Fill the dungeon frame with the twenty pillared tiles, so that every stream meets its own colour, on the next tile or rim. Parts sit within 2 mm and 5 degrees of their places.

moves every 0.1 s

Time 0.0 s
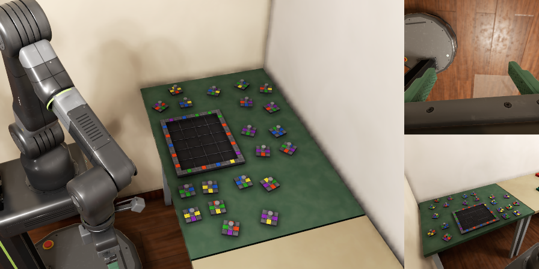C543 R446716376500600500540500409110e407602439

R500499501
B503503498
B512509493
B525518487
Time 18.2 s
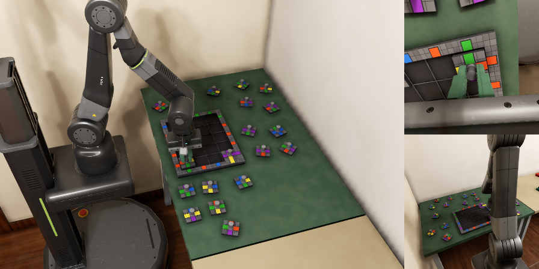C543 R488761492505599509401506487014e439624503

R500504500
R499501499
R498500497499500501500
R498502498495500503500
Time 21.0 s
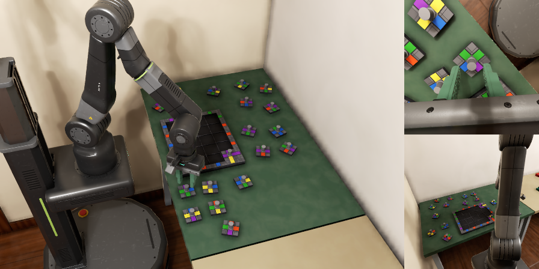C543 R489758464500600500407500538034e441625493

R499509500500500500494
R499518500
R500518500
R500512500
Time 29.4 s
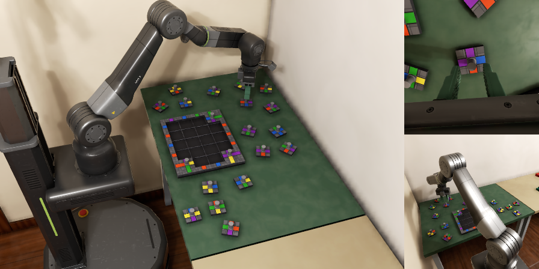C543 R548758581500600500487500401034e473655549

hold
R500509499500500500494
R500518499
R500517499
R499511499
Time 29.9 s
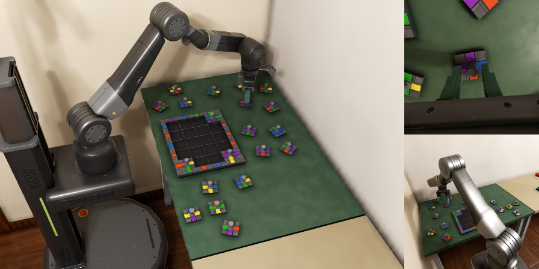C543 R549764581500600500487500401028e475658550

R499505499500500499494
R499501499
R499499499500500500494
hold
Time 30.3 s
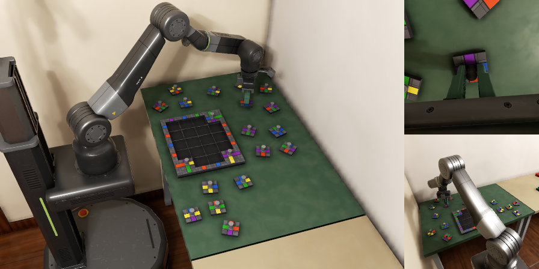C543 R548765581500600500487500401016e475658551

R499499499500500500494
R499499499
hold
R500497500
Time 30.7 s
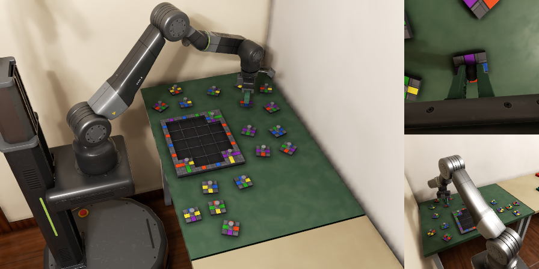C543 R548765581500600500487500401014e475658551

R499488499500500500495
R498478497
R495468489501499500500
R491464479501497501500
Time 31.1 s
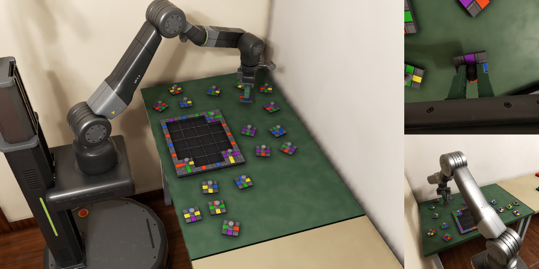C543 R547755578500600501488500401014e472654548

R485473465501496501500
R481487454500495502500
R479495448500494502500
R478498447501494502500
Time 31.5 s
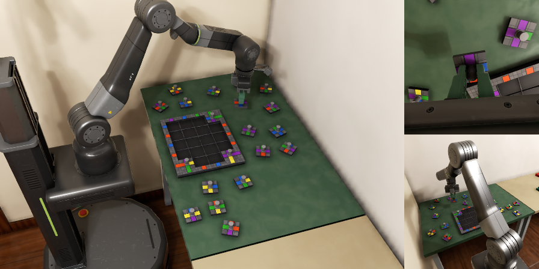C543 R539749559498600502496502400014e465643536

R478499448501494501500
R478499448501494501500
R478499448500494502500
R478500448500495502500
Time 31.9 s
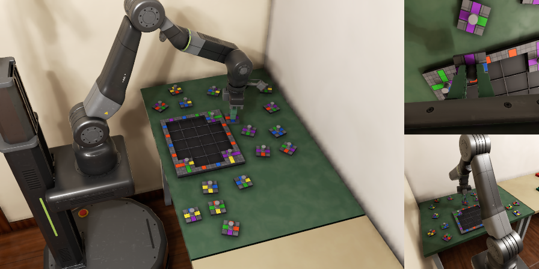C543 R529749536495600503505503400014e459635524

R478500448501495502500
R478499448501494501500
R478499448501494501500
R478501450500495502500
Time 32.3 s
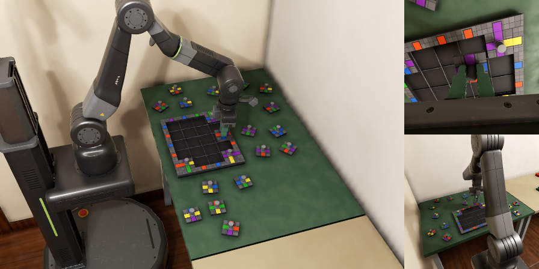C543 R519749513493600505514506401014e454630514

R481508455500495502500
R484516463500496501500
R490520478500497500500
R496519491500498500500
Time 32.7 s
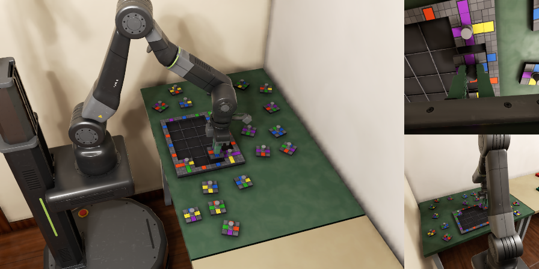C543 R514757500492600505519507402014e455630507

R498512498
hold
R499499501
hold
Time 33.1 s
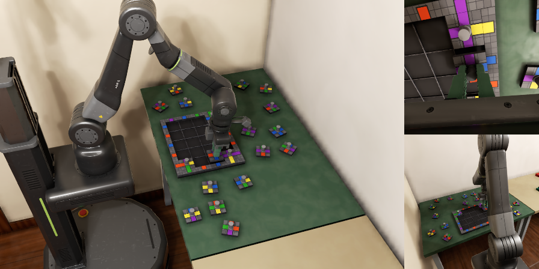C543 R514759499491600505519506402014e457632507

hold
hold
hold
R499499501
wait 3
R500506500
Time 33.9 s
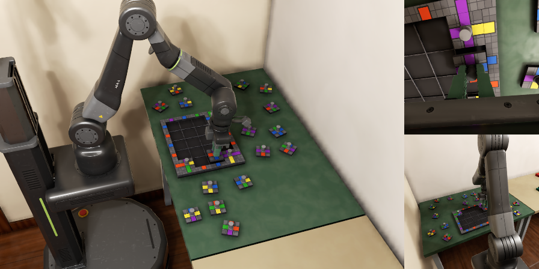C543 R514759500491600505519506402014e457631508

R500511500
R500509500
R499504500
R500501500
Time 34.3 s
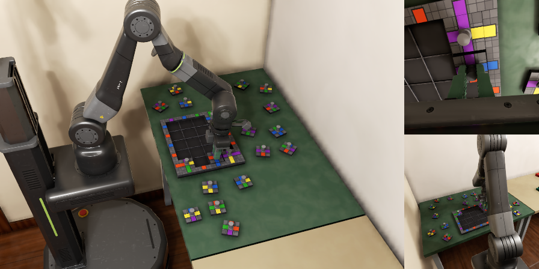C543 R514762500491600505519507402014e460633508

R502500499499500499500
R501501499497500495500
R500504500495500491500
R499503500497500493500
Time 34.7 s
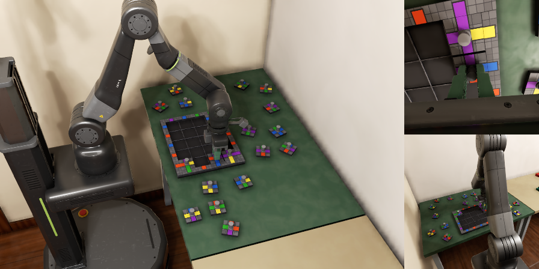C543 R514763500500600500520500402014e458632509

hold
hold
R500501499499500500520
hold
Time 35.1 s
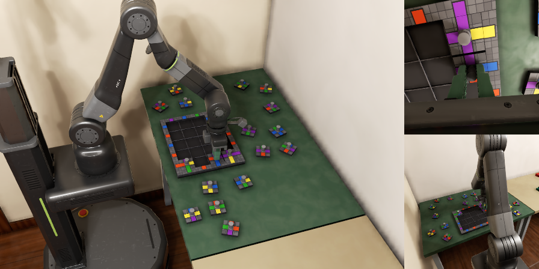C543 R514763500500600500520500402014e458632509

R500501499500500500500
hold
R500500500
hold
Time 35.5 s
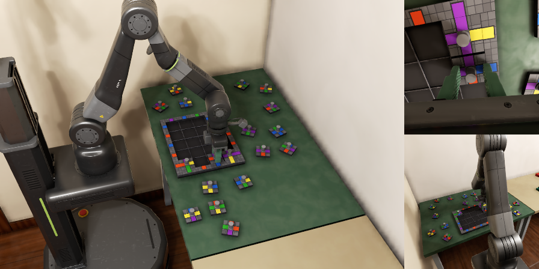C543 R514764499500600500520500402034e458632509

R499498500
R499491500
R500483499500502500500
R506478492500509500500
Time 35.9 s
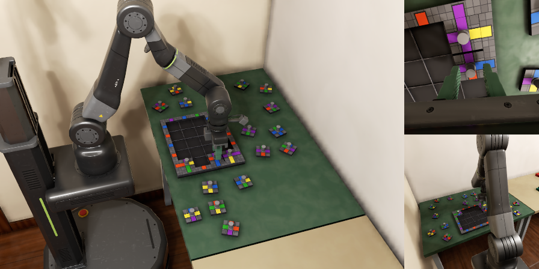C543 R515759499500600500517500401034e455631509

R513478484500518500500
R521485476500528500500
R526493470500536500500
R528498468500539500500
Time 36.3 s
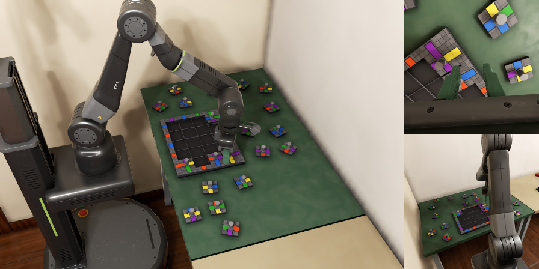C543 R525753488500600500471500404034e457631504

R527500468500538500500
R525502470500533500500
R522505474500528500500
R515509483499519499500
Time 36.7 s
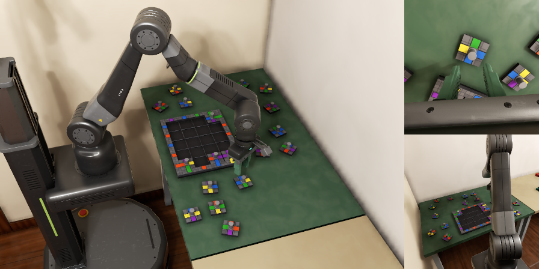C543 R536755475500600500431500428034e466637498

R508510491499510499500
R502506496500505500500
hold
hold
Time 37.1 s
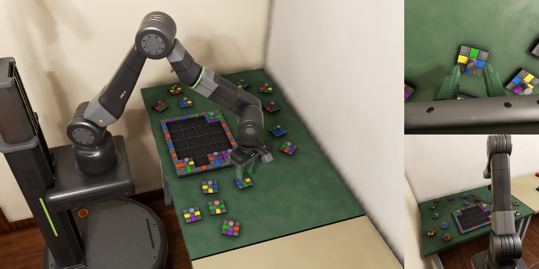C543 R537758473500600500426500433034e470640496

hold
hold
hold
R499499501
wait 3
R499509501500500499494
R499517500
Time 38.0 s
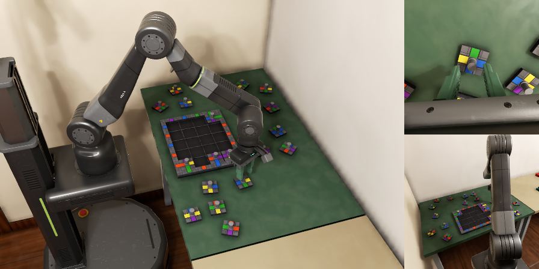C543 R537759474500600500426500433034e470640497

R499517500
R498512500
R498505500500500500494
R499501500
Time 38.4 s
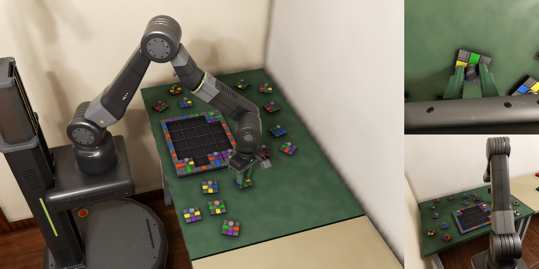C543 R537765474500600500426500433022e473642496

R500499501500500500494
R499499501
R499499500499500500494
R499499500
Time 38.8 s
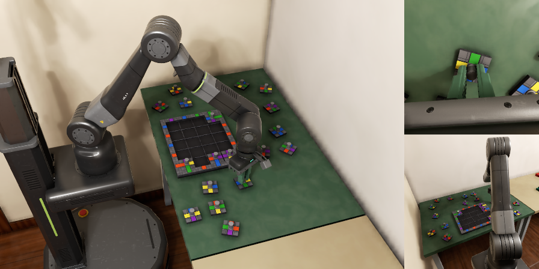C543 R537765474500600500426500433014e473642496

hold
R499498501
R499491501500500500495
R498482501500498500500
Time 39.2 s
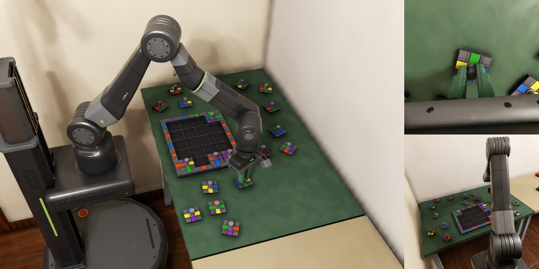C543 R537764474500600500426500433014e473642497

R496472505500490500500
R494467511500480500500
R489472522499469500500
R483481532499462501500
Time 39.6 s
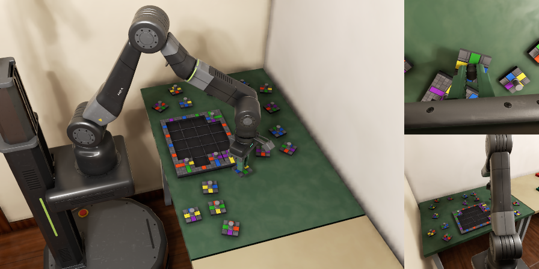C543 R534752479500600499449499414014e464635500

R481490537499459502500
R480496539499458502500
R479500539500458502500
R479499539500458502500
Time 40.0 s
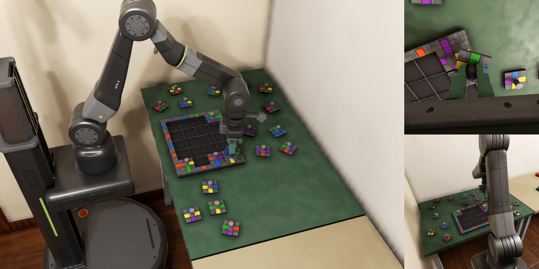C543 R526749496499600497510497401014e456631507

R479499539500458502500
R479499540500458502500
R479500539500458502500
R480499539500458502500
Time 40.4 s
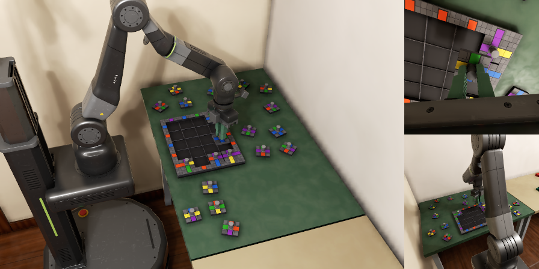C543 R517749513498600495568498427014e450629515

R480499539500458503500
R480499539500458504500
R479500539501458504500
R479500539501458503500
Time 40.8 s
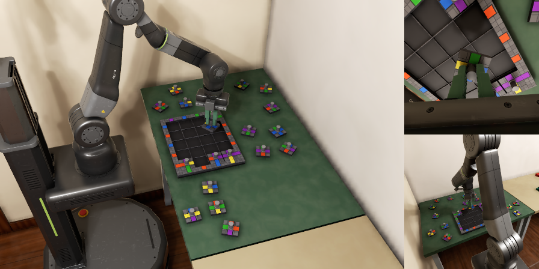C543 R509749531496600493598502482014e445627521

R480500539501458503500
R481503537501460504500
R483511532501464504500
R486517525501470503500
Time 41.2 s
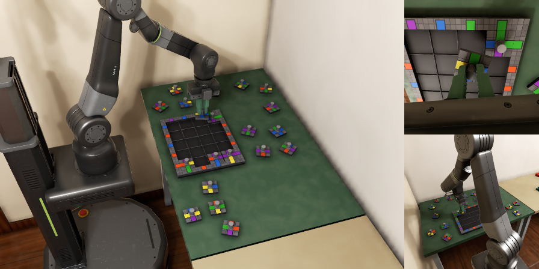C543 R501752547496600492591507542014e442628528

R492519514501479502500
R497517504500488501500
R500509500500495501500
hold
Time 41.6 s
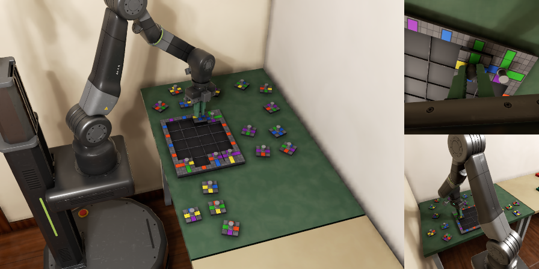C543 R499759551495599491579510560014e445631533

R499499499
hold
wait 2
R500500499
R500500498
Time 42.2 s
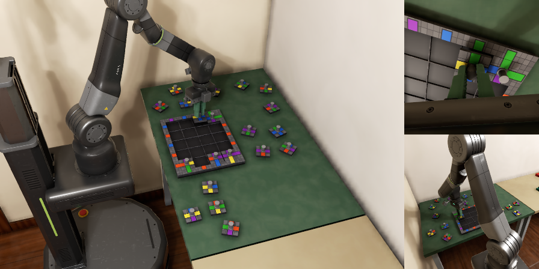C543 R499759551495599491579510560014e445631533

hold
R500499499
hold
hold
R499505499500500499500
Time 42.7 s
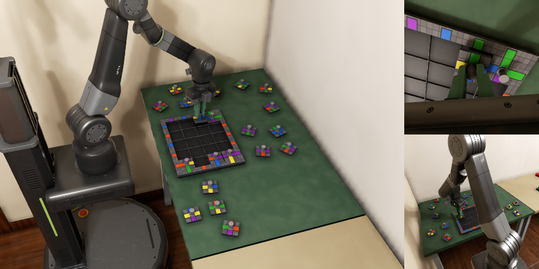C543 R499759551495599491579509560014e445631533

R499510500500501499500
R499509500
R499504500
R500501501
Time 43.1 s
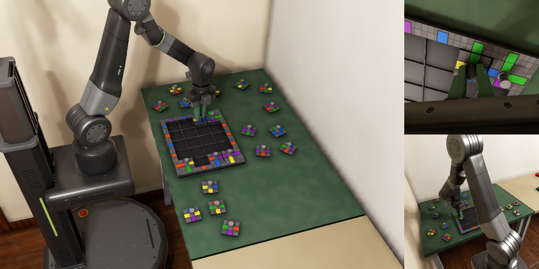C543 R499762551496599491580509559014e447632535

R500500502501500499500
R500502501505500497500
R500504500509500495500
R500503500507500496500
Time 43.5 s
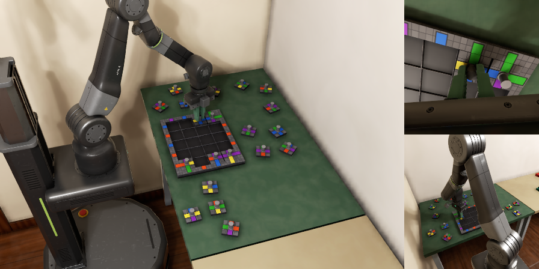C543 R499763551501600499580500560014e446631533

hold
hold
R500500500500500500520
hold
hold
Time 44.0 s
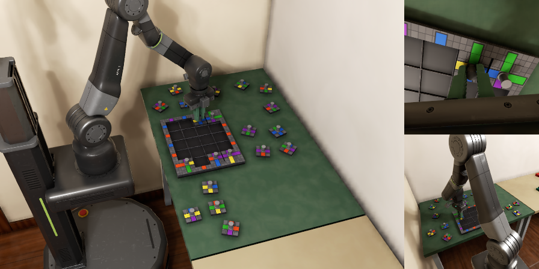C543 R499763551501600499580500560014e446631532

hold
R500500500
hold
R500498499
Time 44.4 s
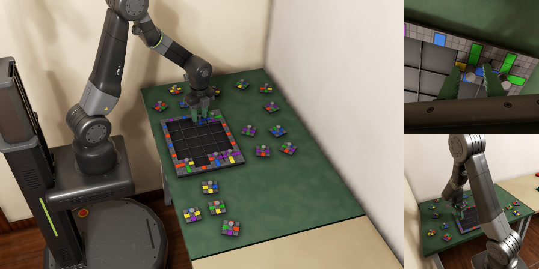C543 R499764551501600499580500560034e446631533

R499489499
R502481501
R515477504
R529479508
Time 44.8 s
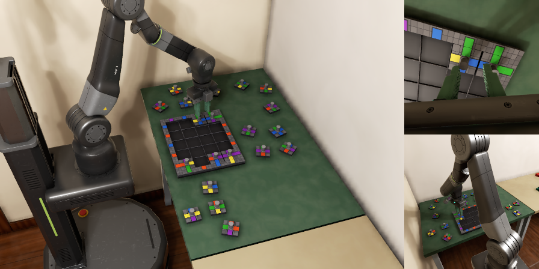C543 R504755552501600500580500560034e444629530

R540487512500499500500
R547495514
R549500515
R549500515
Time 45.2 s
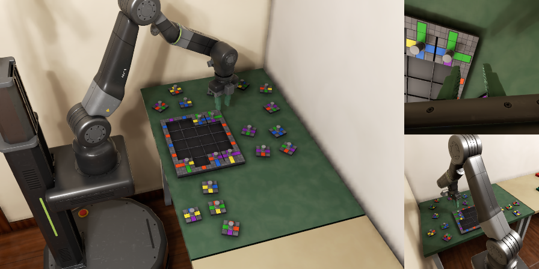C543 R525754559500600499580500560034e455635534

R549499514501500500500
R549499514
R548500514
R548500515
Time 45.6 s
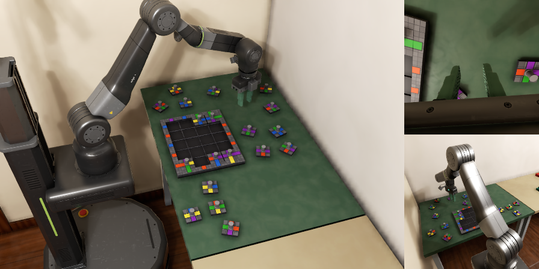C543 R547754565500600500580500560034e469646539

R548499515
R548499514
R546502513500499500500
R540504512
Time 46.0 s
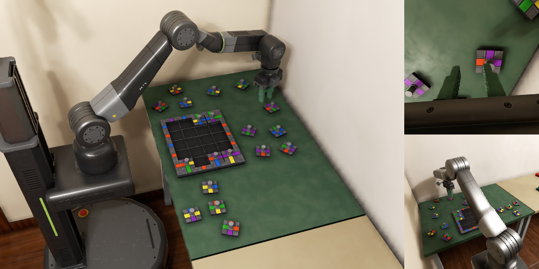C543 R567754571499600500579501561034e483662544

R528508509
R516511504
R506507501
hold
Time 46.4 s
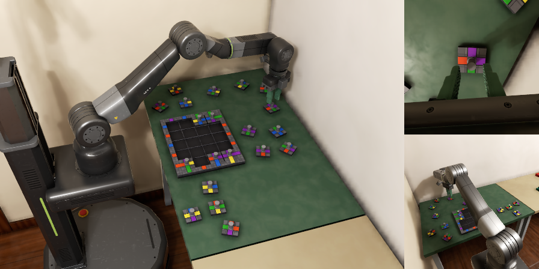C543 R574758573499600500579501561034e489673547

hold
hold
R499509500501500500494
R499518500
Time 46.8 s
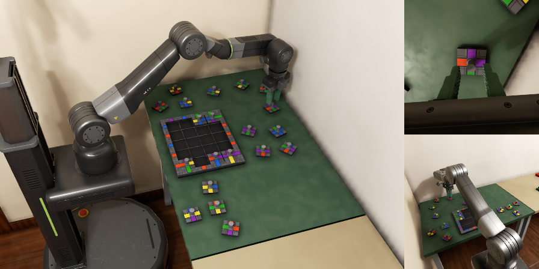C543 R574761573499600501579500561034e489673547

R499518499
R499511499
R499505499500500499494
R499501500
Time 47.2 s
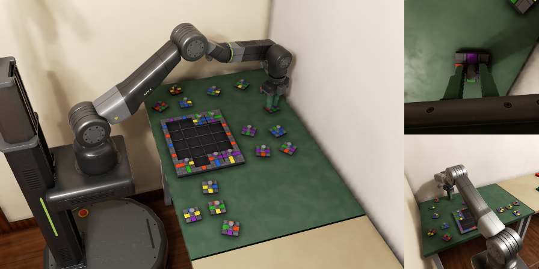C543 R574765573500600501579500561022e490675547

R499499500500500500494
hold
R499499499500500500494
hold
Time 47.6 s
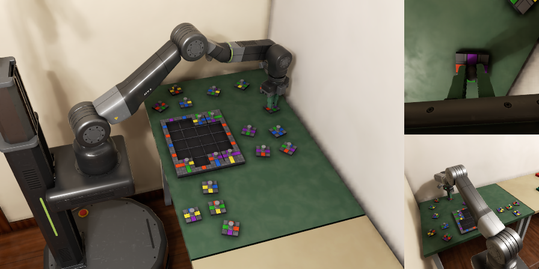C543 R574765573500600500579500561014e490675547

hold
R499498500
R499492500500500500495
R499485499500502500500
R498476497500510500500
